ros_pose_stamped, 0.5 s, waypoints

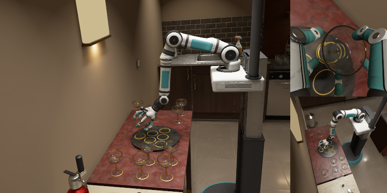R 652 65 122, 69 6 -72, -14 -97 -21, 101, tips 0 -60 147, 51 -17 146, 36 50 147, -32 43 146, -51 -17 146. Camera 247 1717 954, 20 -92 -35, -98 -18 -8
pose: {position: {x: 0.6525, y: 0.0649, z: 0.1220}, orientation: {x: -0.921, y: 0.105, z: -0.368, w: 0.074}}
gripper: {position: 0.1010}
thumb: {thumb_x: 0.0000, thumb_y: -0.0601, thumb_z: 0.1470}
index: {index_x: 0.0510, index_y: -0.0165, index_z: 0.1460}
middle: {middle_x: 0.0358, middle_y: 0.0503, middle_z: 0.1469}
ring: {ring_x: -0.0315, ring_y: 0.0433, ring_z: 0.1461}
little: {little_x: -0.0508, little_y: -0.0168, little_z: 0.1463}

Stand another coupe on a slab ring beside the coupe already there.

pose: {position: {x: 0.6475, y: 0.0648, z: 0.1319}, orientation: {x: -0.921, y: 0.105, z: -0.368, w: 0.074}}
gripper: {position: 0.1130}
thumb: {thumb_x: 0.0000, thumb_y: -0.0641, thumb_z: 0.1470}
index: {index_x: 0.0606, index_y: -0.0201, index_z: 0.1464}
middle: {middle_x: 0.0384, middle_y: 0.0526, middle_z: 0.1470}
ring: {ring_x: -0.0377, ring_y: 0.0515, ring_z: 0.1465}
little: {little_x: -0.0604, little_y: -0.0194, little_z: 0.1466}
